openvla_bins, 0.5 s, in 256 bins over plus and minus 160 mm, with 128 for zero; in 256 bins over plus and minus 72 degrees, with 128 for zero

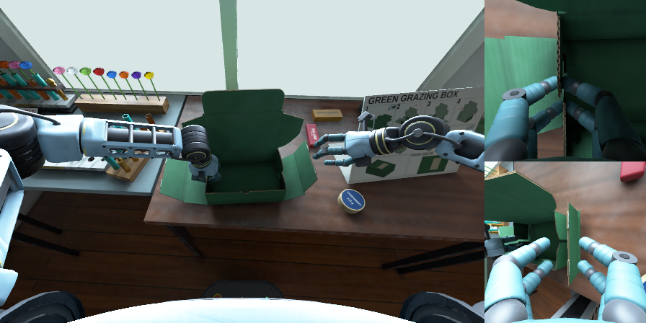R 236 -23 566, -57 15 81, 80 32 50, 37, tips 18 -27 131, 19 26 131, -19 26 131, -19 -26 131. L -115 47 662, -1 40 92, 100 0 1, 0, tips 19 0 126, 19 -13 129, -19 -7 127, -19 5 127. Base. Head 0 54. Camera 615, 0 -59 -81

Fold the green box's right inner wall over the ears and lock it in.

134 161 174 126 112 139 35 128 134 127 128 121 127 128 121 127 128 135 126 128 129 131 128 128 128 0 128 128 128 128 128 128 128 128 128 128 128 128 128 128 128 128 128
